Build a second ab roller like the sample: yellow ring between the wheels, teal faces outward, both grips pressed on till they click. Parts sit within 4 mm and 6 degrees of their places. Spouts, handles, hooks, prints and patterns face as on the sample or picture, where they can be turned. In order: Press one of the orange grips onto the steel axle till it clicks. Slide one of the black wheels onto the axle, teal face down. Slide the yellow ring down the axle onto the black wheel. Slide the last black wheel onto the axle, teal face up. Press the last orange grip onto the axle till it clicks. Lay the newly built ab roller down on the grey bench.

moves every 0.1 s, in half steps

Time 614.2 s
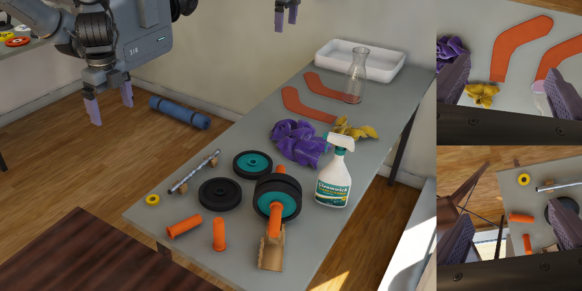C536 R431630456500600500559500581094e359548479 L559630604500600500559500581094e511547662

hold
B498495500
B494483500
B489469501
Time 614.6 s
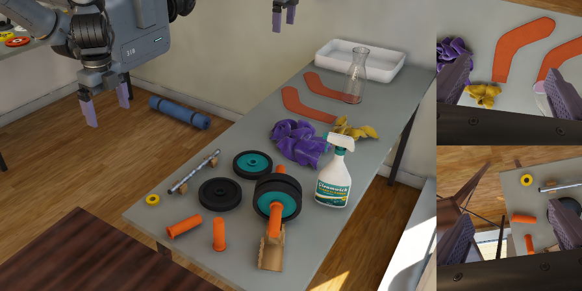C536 R427630454500600500559500581094e356548477 L555629601500600500559500581094e508547660

B486458501
B484453501
B485456501
B488465501
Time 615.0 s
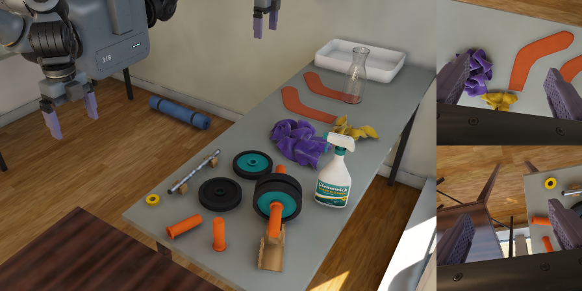C536 R411630442500600500558500581094e340548465 L539630590500600500558500581094e492547649

B493479500
hold
hold
hold
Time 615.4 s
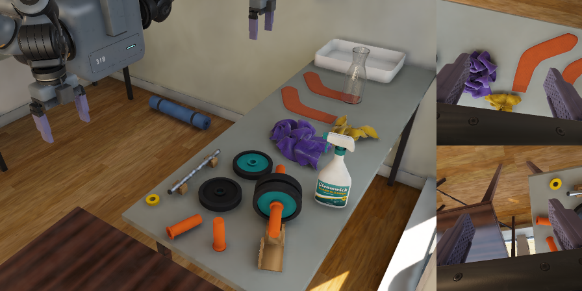C536 R407630439500600500558500581094e335548462 L535629587500600500558500581094e487547645

hold
hold
hold
hold
hold
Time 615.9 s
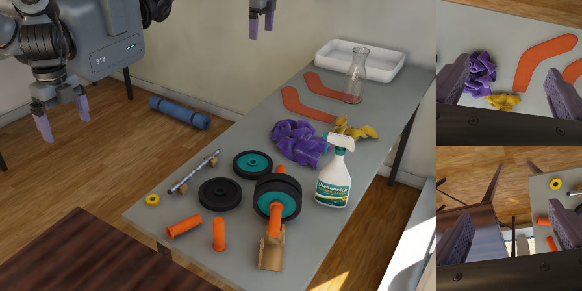C536 R407630439500600500558500581094e335548462 L535630587500600500558500581094e487547646

L500500502498498502500
L499498506496498501500
L497498508494498503500
L495498509492498503500
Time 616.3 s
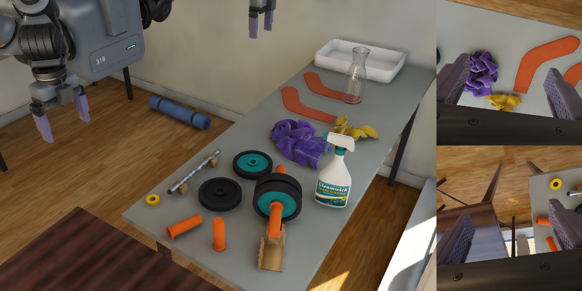C536 R407630439500600500558500581094e335548462 L535629589498600496557504582094e487548648

L495498509489496505500
L495500509487496506500
L495500509485496506500
L491500509483496508500
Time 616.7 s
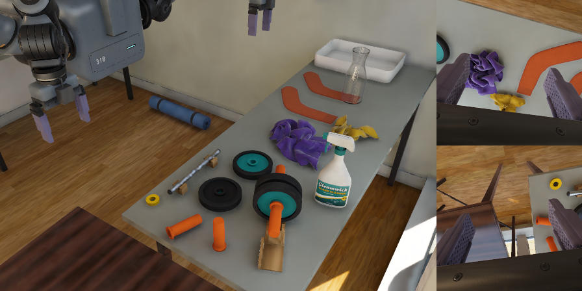C536 R407630439500600500558500581094e335548462 L533629591494599485554516583094e486553656

L489500509481496507500e501544549
L487502506481498509500e503552549
L486504502478498511500
L484504496476500511500
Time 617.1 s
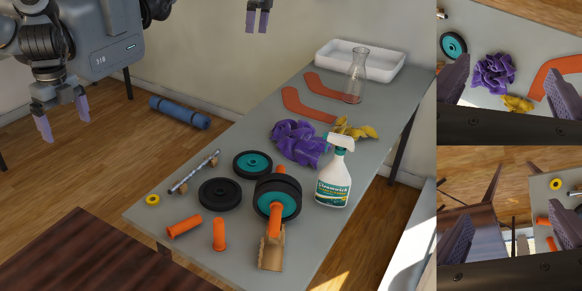C536 R407630439500600500558500581094e335548462 L531629592488595471551531580094e486564667

L481504491474502513500
L479506489472502512500
L482510485472502512500
L487518480472504510500
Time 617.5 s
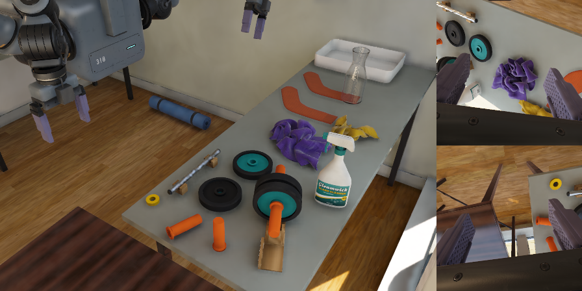C536 R407630439500600500558500581094e335548462 L526631589478584450548554569094e487581676

L496530473474504511500
L501544466475502509500e519594509
L502554454477504507500e527600496
L497556435477508505500e535602481
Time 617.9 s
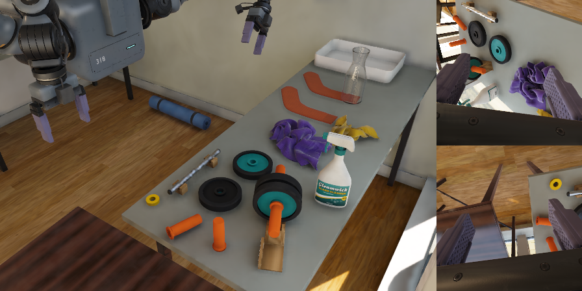C536 R407630439500600500558500581094e335547462 L526642580471571436546569556094e492602678

L491556422479510505500e539596467
L483548405481514503500e541584451
L473542393484516502500e547576438
L458536383486520500500e549568424
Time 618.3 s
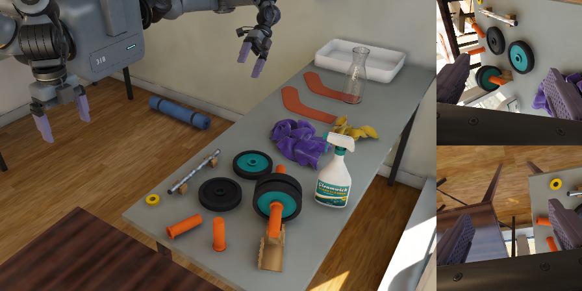C536 R407630439500600500558500581094e335548462 L521652558461561431550577540094e502622667

L447530377488524496500e549556412
L437524374489528492500e550540402
L425518374491530489500e547526394
L416512381494532485500e544510387
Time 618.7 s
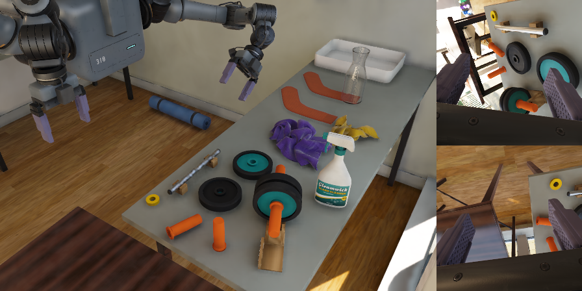C536 R407630439500600500558500581094e335547462 L505657529450559437562575521094e513632645

L411510388497534481500e539496382
L407512400499534478500e533482381
L404512410502534474500e525468380
L408516422502534470500e516456383
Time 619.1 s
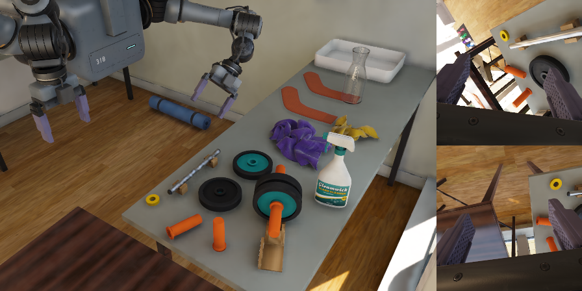C536 R407630439500600500558500581094e335548462 L487660510446567449576565504094e521628618

L414520435502532468500e508448388
L422526449503530464500e499442393
L433530460503530462500e492434398
L448532468506528460500e483428405
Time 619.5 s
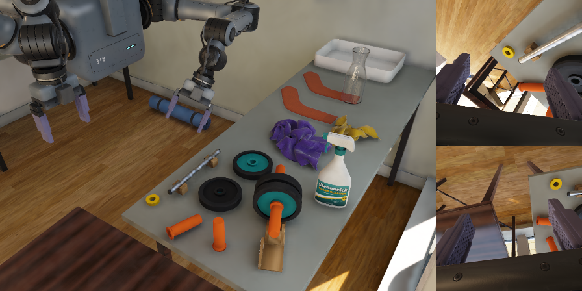C536 R407630439500600500558500581094e335548462 L467667496458584465591538483094e521615593

L463534477506526458500e476430412
L474534482504526458500e469430421
L488534488504524458500e465434430
L499530492504520460500e460434438
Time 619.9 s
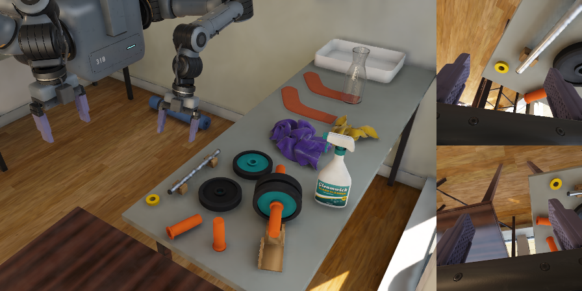C536 R407630439500600500558500581094e335548462 L463674493481595474593509466094e514600575

L509526493505518462500e457438444
L519522495505516462500e457444449
L525518495503514464500e459454458
L529514496503514466500e461456464
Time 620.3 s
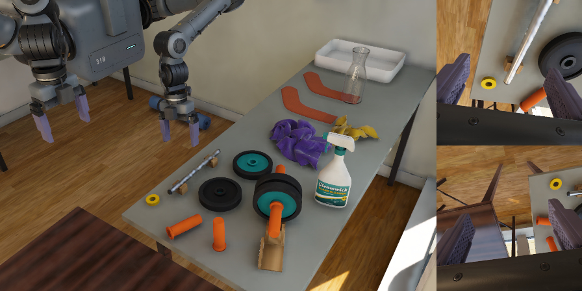C536 R407630439500600500558500581094e335548462 L467679491506597478587484454094e504587564

L531510498502512470500e460460468
L531504498502510472500e463464475
L529502498501508476500e469472479
L525500497501506482500e474478484
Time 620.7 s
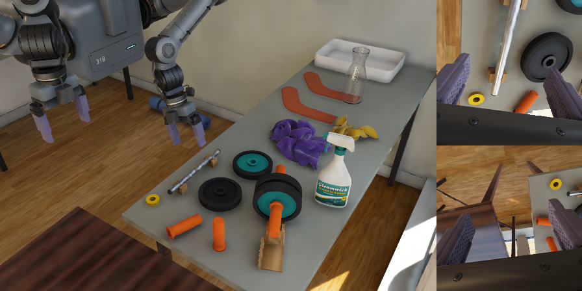C536 R407630439500600500558500581094e335548462 L474680491524595478579468448094e497579558

L521500497502504486500e478482487
L514498498502504488500
L508498499501502492500
hold
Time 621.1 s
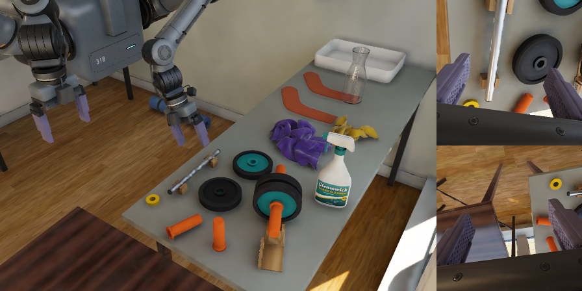C536 R407630439500600500558500581094e335548462 L477680491530593478575463446094e493577556

hold
L500504500500500500460
L495518503500500500460
L493536505500500500460
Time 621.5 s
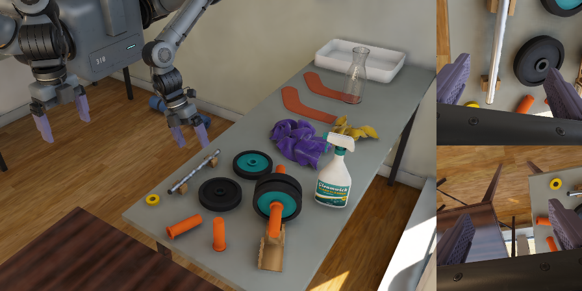C536 R407630439500600500558500581094e335548462 L477683491530593478575463446094e493578555

L494556503
L496566501500500500460e497538479
L504560499500500500465e498536484
L507542495e503528492
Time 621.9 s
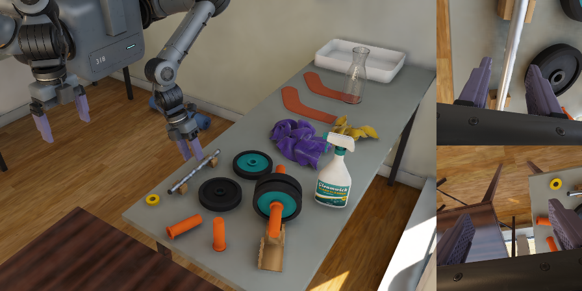C536 R407630439500600500558500581094e335547462 L477696491530593479575463446038e492586551

L506522497e501514496
hold
hold
hold
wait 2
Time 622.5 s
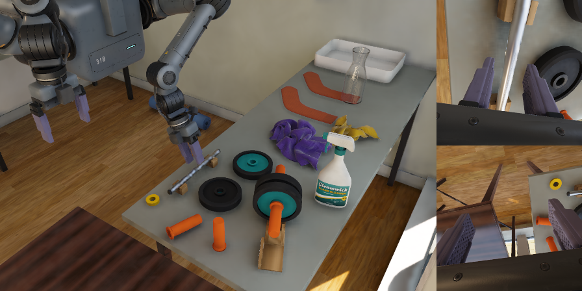C536 R407630439500600500558500581094e335548462 L477697491530593478575463446038e493588551

L505512495500500502500
L509524491501500504500
L509530493
L509530493502500502500e508532499
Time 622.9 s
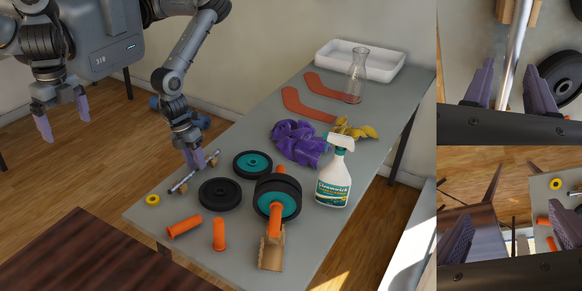C536 R407630439500600500558500581094e335548462 L479702489529594479576465446038e493591550

L507526495e510532501
L506518497e508526501
L502510498e504514501
Le502506500
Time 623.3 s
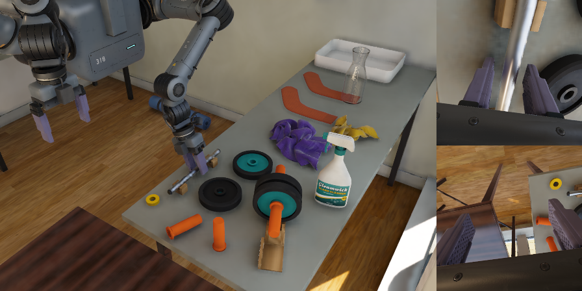C536 R407630439500600500558500581094e335548462 L480706488528594480576465445038e495597551

hold
L500498500500500500462
hold
hold
hold
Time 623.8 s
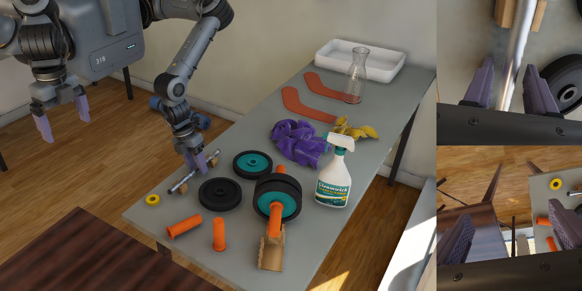C536 R407630439500600500558500581094e335547462 L480706488528594480576465445033e495597551

hold
hold
hold
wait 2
L500494500
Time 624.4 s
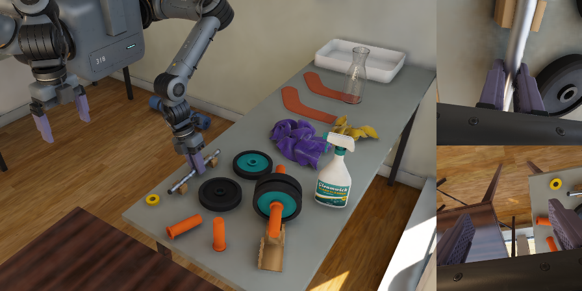C536 R407630439500600500558500581094e335547462 L480706488528594480576466445017e495597551

L500488500
hold
L500496500
hold
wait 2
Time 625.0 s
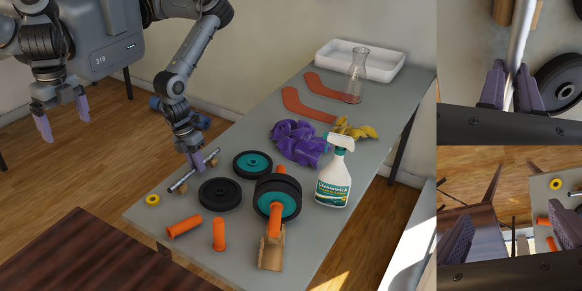C536 R407630439500600500558500581094e335547462 L480704489528594480576465445017e495596551

R500500498
R501500496500496498500
R499500492501494496500
R498500488499492492500
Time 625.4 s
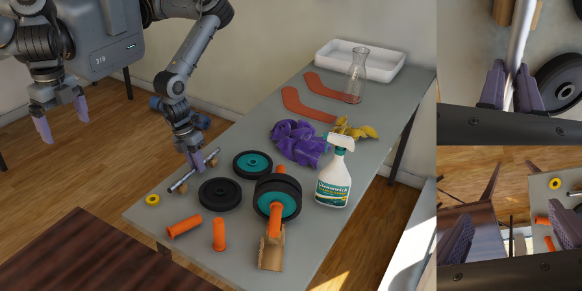C536 R407630438502600500556498583094e334548461 L480704489528594480576465445017e495596551

R498500484499488490500
R497500479500484488500
R497500475498480486500
R498504473498476486500
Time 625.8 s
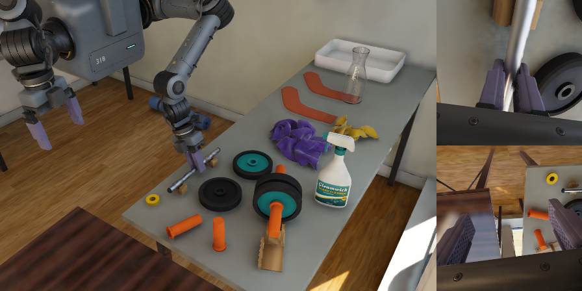C536 R406630433512599501543494590094e328553460 L480704489528594480576466445017e495596551

R498506469496474483500 L500498500
R499508465495472481500
R499510465493468479500
R503512466491466479500
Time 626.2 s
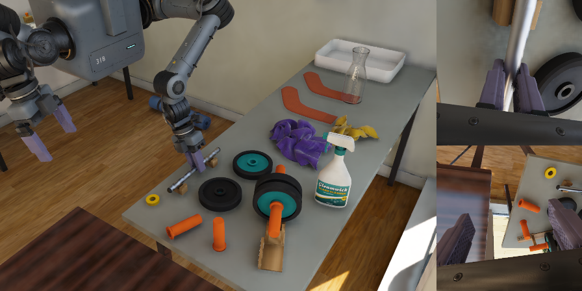C536 R406632426527596501520493598094e320561459 L480704488528594480576466445017e495596551

R507516465489464478500
R511520465485460476500e470558486
R515522466481458475500e472568482
R521524467479456477500e478566481
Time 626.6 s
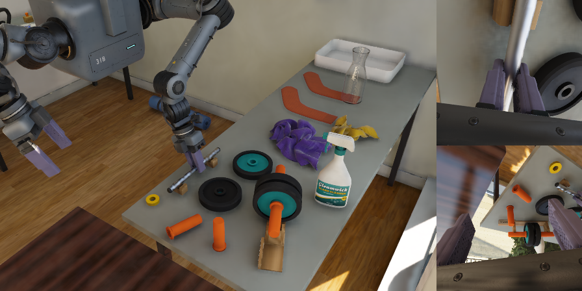C536 R409637418544590502488504599094e313574456 L480704489528594480576466445017e495596551

R527528469477456477500e487566480
R534530472473454476500e491568479
R542532476469452477500e502568474
R551532479465450479500e510566471
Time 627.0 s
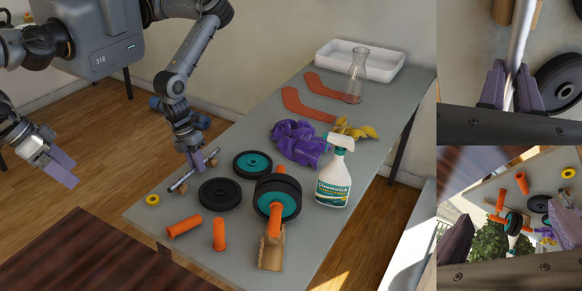C536 R416643413557582502460525588094e312589450 L480704489528594480576466445017e495596551

R559532484462450481500e518562470
R564530489460450482500e527558469
R572528494458450482500e532550470
R577524497456450484500e539544467
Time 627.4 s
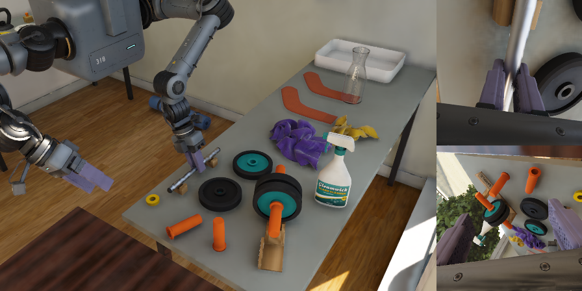C536 R433651410569573504435558549094e317602443 L480704489528594480576465445017e495596551

R579520501452450485500
R582516505449450487500
R582514507449450489500e555526471 Le500500502
R583508512447452490500e555514471
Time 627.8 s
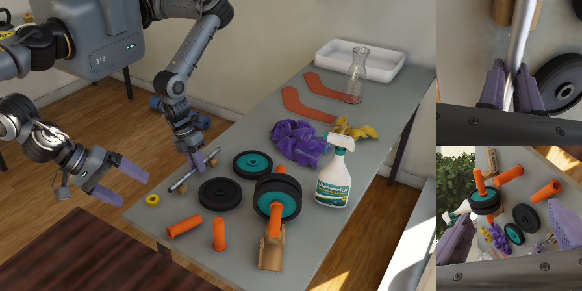C536 R451654411574567505433574498094e328610437 L480704489528594480576465445017e495596551

R585502512443452490500e556504474
R579504515447454492500e556500478
R571498512448458495500e553496483
R567496511448460497500e555494483
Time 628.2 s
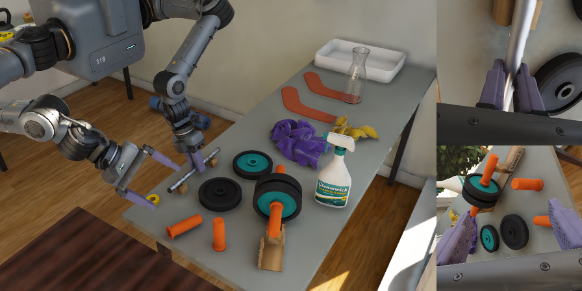C536 R468654414576565503446565446094e341611431 L480704488528594480576465445017e495596551

R563494511448462497500e550490487
R559492510450464497500e546482488
R551490509454468500500e544482490
R546488506456472500500e537482493
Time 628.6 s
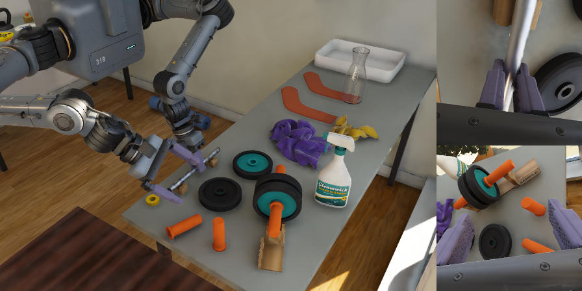C536 R480653416576565500464542417094e353607429 L480704489528594480576466445017e495596551

R540488506460474500500e535476497
R534488503464476501500e529476498
R528488502467480501500e529484498
R524490501471484502500e520482499
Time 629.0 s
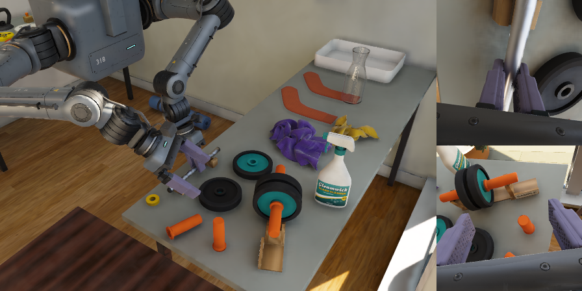C536 R488650417576565495483512402094e360603428 L480704488528594480576465445017e495596551

R518494501478486501500
R514494500484490500500
R510494499488494500500
hold
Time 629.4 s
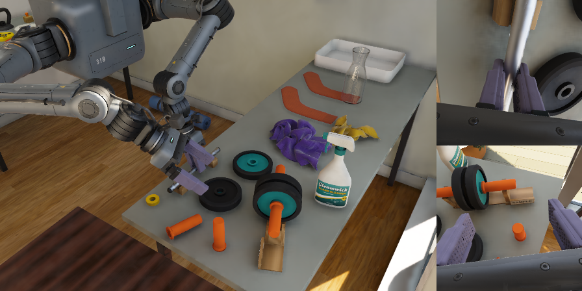C536 R491648417576564492489500401094e363601428 L480704488528594480576465445017e495596551

R502498500
R500500500500500500500
hold
hold
R498516500500500500464
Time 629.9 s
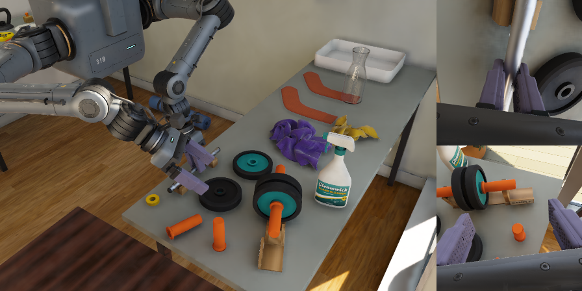C536 R491648417576564492490500401094e363600428 L480704489528594480576465445017e495596551

R496536499
R494560501
R492576501
R490586501e496524499
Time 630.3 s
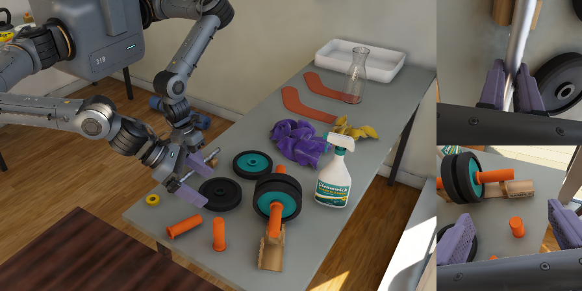C536 R490661417576564492490500401086e362605428 L480704488528594480576466445017e495596551

R490590501
R492592501
R494594501
R500590500
